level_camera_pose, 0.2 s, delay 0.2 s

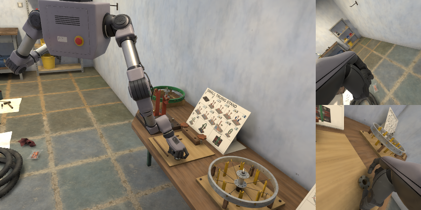R 161 848 1118, 0 100 1, 81 1 -59, 29, tips 16 16 108, 24 77 110, 5 43 74, -11 40 66, -27 38 59. L -710 509 1774, 0 100 0, 17 0 -99, 0, tips 21 -44 81, 20 -47 125, 5 -44 74, -11 -40 66, -27 -38 60. Base. Camera 871, 3 42 90, 100 -6 0
R540712529500600501581501441029t500500500i500500500m500500500r500500500l500500500 L323627693500600500517500401000t500500500i500500500m500500500r500500500l500500500 B500500500

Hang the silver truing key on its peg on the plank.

R540716530500600500581500441029i501500500 Li500499500l500501500
